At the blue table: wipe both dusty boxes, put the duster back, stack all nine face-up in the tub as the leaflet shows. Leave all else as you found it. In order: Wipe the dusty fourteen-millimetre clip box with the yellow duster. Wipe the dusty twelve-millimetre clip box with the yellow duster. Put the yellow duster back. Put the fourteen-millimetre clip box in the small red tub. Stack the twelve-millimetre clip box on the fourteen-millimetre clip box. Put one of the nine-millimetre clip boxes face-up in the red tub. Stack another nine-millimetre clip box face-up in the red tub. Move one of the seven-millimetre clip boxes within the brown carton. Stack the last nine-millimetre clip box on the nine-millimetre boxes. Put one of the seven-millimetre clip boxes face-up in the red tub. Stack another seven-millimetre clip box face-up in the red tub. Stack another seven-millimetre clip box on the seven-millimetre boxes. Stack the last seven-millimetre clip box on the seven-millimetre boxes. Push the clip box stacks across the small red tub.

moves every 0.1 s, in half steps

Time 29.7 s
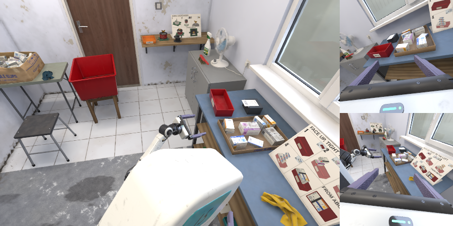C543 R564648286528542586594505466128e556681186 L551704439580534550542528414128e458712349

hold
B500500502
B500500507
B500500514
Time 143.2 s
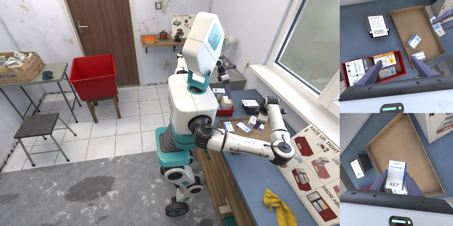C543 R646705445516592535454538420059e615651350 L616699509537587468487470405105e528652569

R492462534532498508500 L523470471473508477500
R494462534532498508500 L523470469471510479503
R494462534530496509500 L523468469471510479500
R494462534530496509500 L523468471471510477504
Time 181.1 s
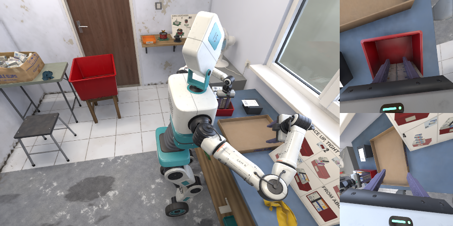C543 R642687405508586550478550416078e594657316 L611737516501600500400501499047e553657563

R500500500 L499440484
L501418486500500500508
L502406490
L500402494500500500537
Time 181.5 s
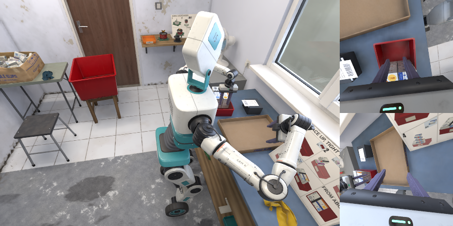C543 R642687405508586550478550416078e594657316 L611720513500600500400500498047e554652563

L500406506504502494500e490464504
L499412522507506488540e476464509
L498418540511508481529
L501424554513510475523
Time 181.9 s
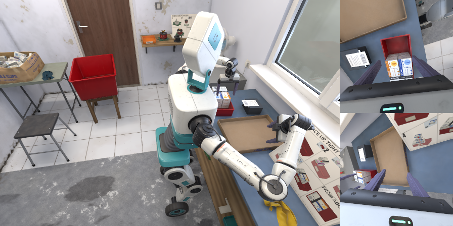C543 R642687405508586550478550416078e594657316 L611700518510599505401510503113e549645564

L501428558515510473500
L501434554513510475500
L502450540511508481500
L501470524508504490500
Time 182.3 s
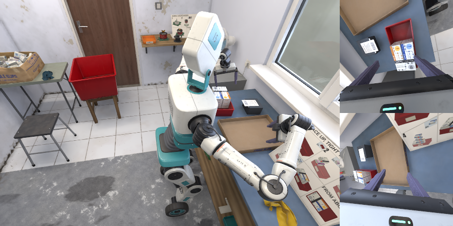C543 R642687405508586550478550416078e594657316 L611686529529595513405528512128e537644568

L501486512
hold
L500500500500500500500
hold
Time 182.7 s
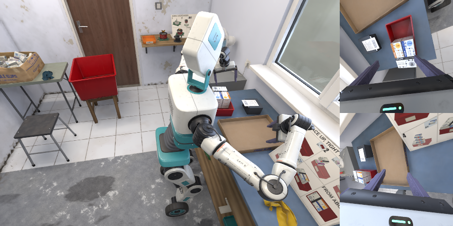C543 R642687405508586550478550416078e594657316 L611684531531594514405529513128e536644568

hold
hold
hold
hold
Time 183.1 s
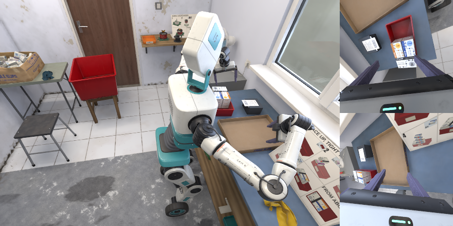C543 R642687405508586550478550416078e594657316 L611684531531594514405529513128e536644568

hold
hold
hold
hold
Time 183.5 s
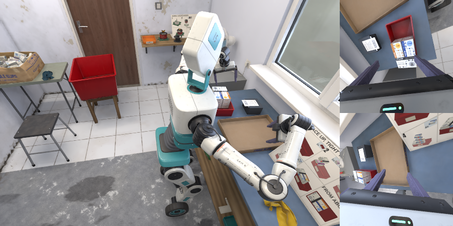C543 R642687405508586550478550416078e594657316 L611684531531594514405529513128e536644568

done
